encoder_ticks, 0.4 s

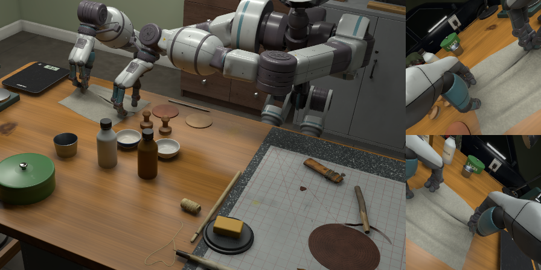R joints 28 64 40 109 73 -90 -1, 576 -646 970, 1 0 -100, 100 6 1, 0, tips 20 54 153, 31 63 155, 5 63 155. L joints 130 -17 -89 83 59 -89 89, 601 -451 943, 0 0 -100, -98 20 0, 44, tips 21 -26 153, 30 -90 154, 6 -90 154. Torso joints 316. Camera 1947 360 1840, -78 -31 -54, -40 91 6
2370,2780,2502,3287,2874,1029,2038,0,20,54,153,31,63,155,5,63,155,3529,1850,1031,2991,2715,1037,3062,44,21,-26,153,30,-90,154,6,-90,154,316

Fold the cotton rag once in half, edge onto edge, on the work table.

2369,2780,2502,3287,2874,1029,2038,0,24,77,143,29,49,148,7,55,151,3520,1850,1026,2994,2707,1039,3066,44,21,-26,153,30,-89,155,6,-90,154,316
